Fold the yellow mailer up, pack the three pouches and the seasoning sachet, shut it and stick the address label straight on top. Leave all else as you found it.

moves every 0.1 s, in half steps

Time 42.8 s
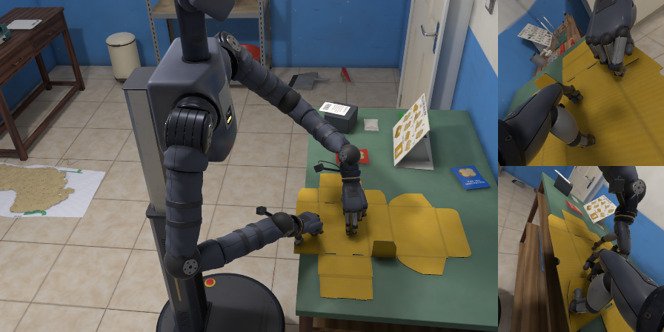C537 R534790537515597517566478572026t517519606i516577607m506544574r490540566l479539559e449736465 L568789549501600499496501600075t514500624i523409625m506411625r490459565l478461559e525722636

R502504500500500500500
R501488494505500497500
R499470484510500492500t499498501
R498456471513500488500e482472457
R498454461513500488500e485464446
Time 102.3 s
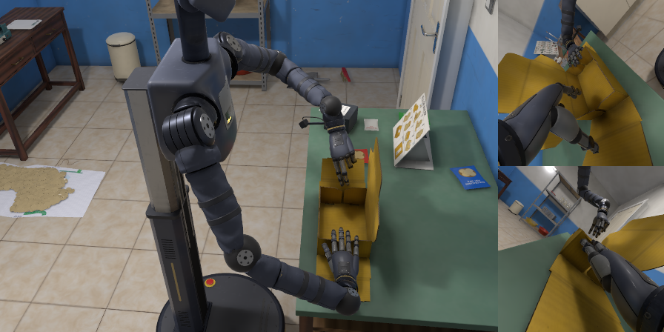C537 R556794508513578561502438579031t556604575i527646594m504653602r485643600l460626581e487732465 L567761582528596499504500600096t515513623i524394624m506394626r490460567l479461559e515702672

Rr497502496l502495507
Rt501500500i498496506r497502496
Rr497502495l501494508
Rt499500500i498493508r497502495l500494507
Ri499493509r499501498
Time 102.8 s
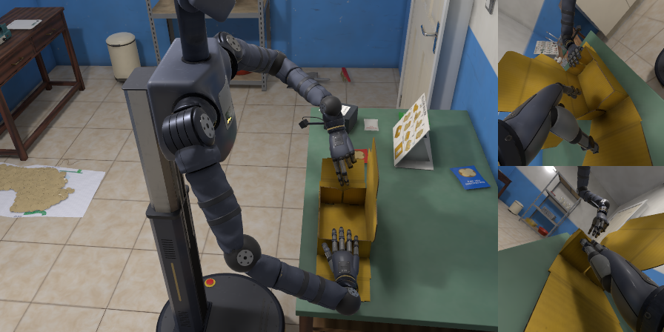C537 R556793508513578561502438578031t556604574i526646593m504653602r481644597l462624584e487732465 L567761582528596499504500600096t515513623i524394624m506394626r490460567l479461559e515702672

Rr501500500l499494507
Ri499493508r501499502
Ri499491509r501500501l498495505 L505502505498498502500t500490502i500508502m500505500
Rl497495504 L506500528491492504500t500483502i500515502m500512500
L505498552482488507500t500485501i500514501m500511500
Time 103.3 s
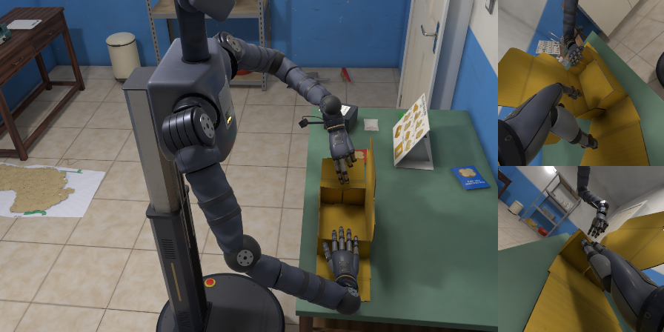C537 R556793508514578562502438578029t555604574i526642598m504653602r482645597l463623585e487732465 L567761584526596496502503600087t515503625i524402626m506400626r490460567l479461559e513701674

Rl496495504 L507498565478484508500t500490500i500509500m500511500
Ri500496505l496495504 L507498567476482507500t500497499i500507499m500511499
Rl496495503 L507498565476484507500t500496500i500502500m500505500
Ri501496505l496496503 L507498563478484508500i500503500m500504500
Rl496497502 L507498563478482510500t500491500m500503500r500500499
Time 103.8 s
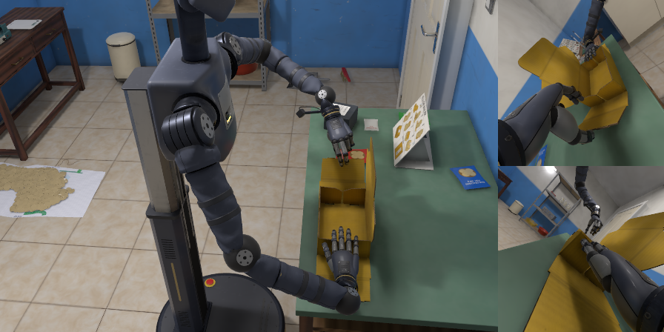C537 R556793508514578561501438578029t555604574i526643597m504653602r482645597l461623585e487732465 L567760602522595479486524596064t515492625i524413626m506413625r490460567l479461559e500693684

Ri501495505l496497501 L507500563478482510500t500499500m500502500
Rl496498500 L507498563478484508500t500492500i500503500m500504500
Rl496499499 L506500560478484508500t500504500i500500499m500499500
Rl497498500 L505504554478484508500i500499500m500499500
Ri500495506l497499499 L504512548480484508500
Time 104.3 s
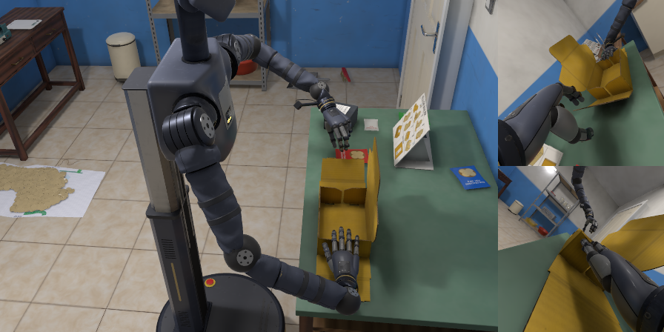C537 R556793508514578561502438578029t555604574i527643597m504653602r482645597l459625583e487732465 L568759618520591463469542585060t515490625i524415625m506415625r490460566l479461559e490692688

Ri500495506l498499499 L504532538485490505500e476536489
Ri500495506l498500498 L504554521491494502500e480558477
Rl499500498 L500566492e492562472
Rl499500498 L500560463502500502500
Rl500500498 L499532447502506500500
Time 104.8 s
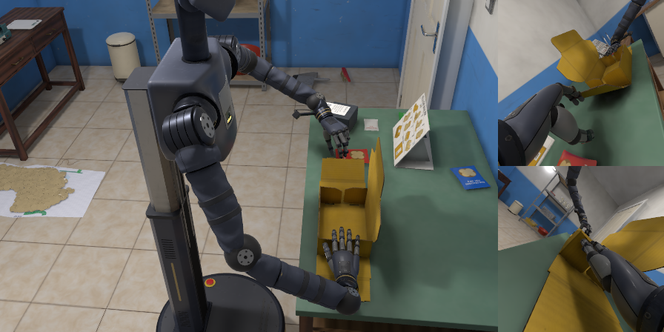C537 R556793508513578561503438578030t555604574i527644596m504653602r482645597l458626581e487732465 L568772620520588457463547580062t515492625i524414626m506415625r490460566l479461559e487704682

Rl500501497 L500502443502510500500
Rl500501497 L499478445502510500500
Ri499493508l500501497 L498466449502510500500
Rl501501497 L498462451502510500500
Rl501501497 L500464451502510502500
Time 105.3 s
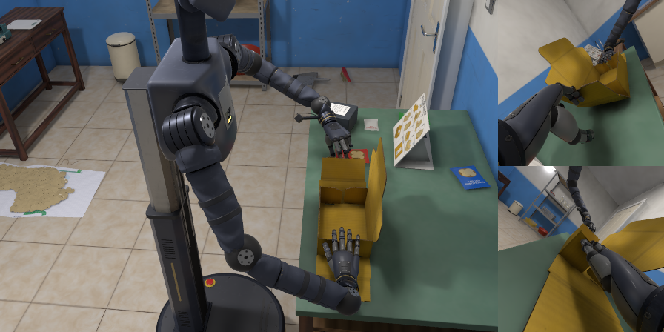C537 R556793508512578561503438578030t555604574i528645595m504653602r482645597l458627579e487731465 L567766606516589457471546584062t515492625i524415626m506415625r490460566l479461559e492705681

Ri498492509l501501497 L501470447502510502500i500500499
Ri498491509l501500497 L500478441502512500500e531498490
Ri498491510 L499486438502512500500e533502487
Rl501501497 L499488438502512500500
Ri498492509r500500499l502498503 L501492437502514500500
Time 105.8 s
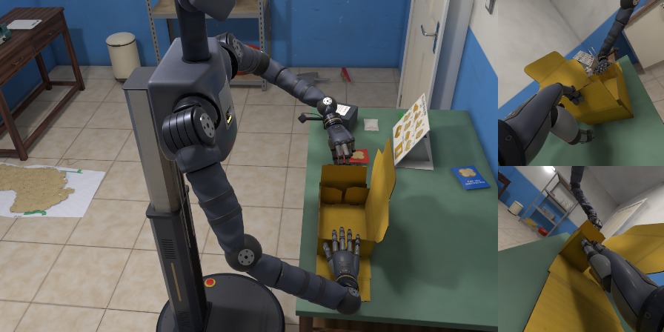C537 R556793508512578561503438578030t555604574i527645595m504653602r482646597l459628575e487731465 L566761590510590457479544587062t515492625i523416625m506415625r490460566l479461559e500705678

Rl502495508 L502496439502516500500i500498500
Ri498490510r500499501l501493510 L504506444504524501500
Rl500495508 L507516448508530502500i500498501
L506530450510530502500
Rl500494508 L502542453512526500500i501497501
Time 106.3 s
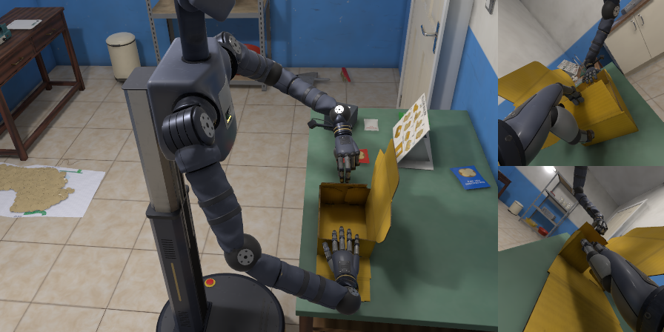C537 R556793508513578561502438578029t555604574i526641598m504653602r482645597l460627579e487731465 L566763576500592461500539592062t515492625i523416626m506415625r490460566l479461559e512711667

Ri499494507l500495507 L491552463515518499500i501497500
Rl500494508 L486550477515510499500e517508477
Rl499494508 L492532490e510502490
Ri500493508 Li500501500
Rl498493509 L502506500
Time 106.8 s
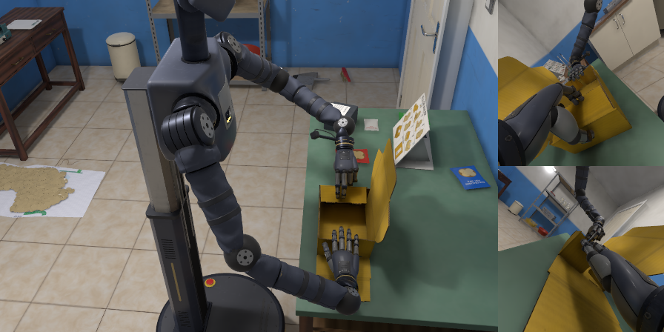C537 R556793508513578562502438578030t555604574i526643597m504653602r482645597l461626581e487732465 L564772571498595468509532594063t515492625i524413626m506415625r490460566l479461559e516713661

Ri500493507l498492509
R500520498494502507500i500492508l498491509
R498522498493502513500l498491509 Lm501500501
R496522497495502515500
R493522496i501495505l497492509
